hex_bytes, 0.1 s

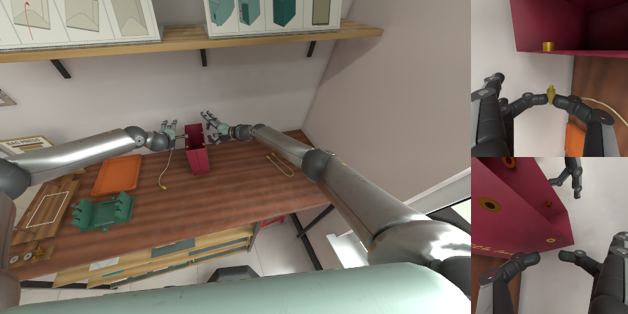R -149 551 641, -87 32 38, -11 -87 49, 26, tips 0 -23 129, 23 100 131, 0 21 130, -23 100 131. L -322 548 603, -14 61 78, 6 79 -61, 5, tips 0 14 128, 23 -78 145, 0 -9 130, -23 -78 145. Base. Camera 721, 0 76 65, 100 0 0

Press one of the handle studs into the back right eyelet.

8067FA804800800800CBE80080080080080080080080080080080080081380880F800800800FFF800800800800800800800800800800800800800800800
